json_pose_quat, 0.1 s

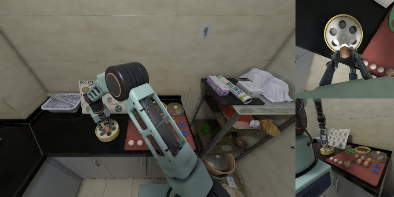R 438 406 125, 0 0 -100, 63 -78 0, 41. Base. Camera 4 133 763, 75 -2 -66, -2 -100 0
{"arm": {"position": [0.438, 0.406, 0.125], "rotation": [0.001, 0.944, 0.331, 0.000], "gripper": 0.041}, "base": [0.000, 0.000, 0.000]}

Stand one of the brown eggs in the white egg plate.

{"arm": {"position": [0.438, 0.407, 0.107], "gripper": 0.038}}
